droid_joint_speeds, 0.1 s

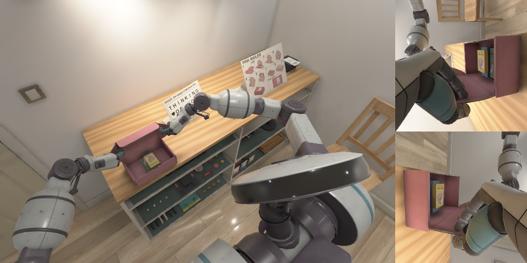R joints 102 47 -73 102 109 -42 -100, 794 -29 1022, 69 41 -60, -52 85 -2, 8, tips 22 37 153, 29 63 153, 6 69 154. L joints 105 64 -76 96 134 -50 -127, 795 252 1027, 71 -39 -59, 50 87 2, 13, tips 22 -37 153, 30 -66 154, 6 -74 154. Torso joints 415. Base. Camera 97 266 1839, 53 -39 -75, -60 -80 -1

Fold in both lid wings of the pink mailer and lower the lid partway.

[0.26, 0.06, -0.46, 0.39, -1.47, 0.57, 1.73, 1.00, -0.001, 0.019, -0.008, 0.000, -0.012, -0.008, -0.001, -0.019, -0.013, 0.15, 0.14, -0.28, 0.44, -0.63, 0.77, 0.85, 1.00, 0.014, -0.073, -0.036, 0.000, 0.043, -0.021, 0.000, 0.023, -0.016, 0.003, 0.000, 0.000, 0.00]
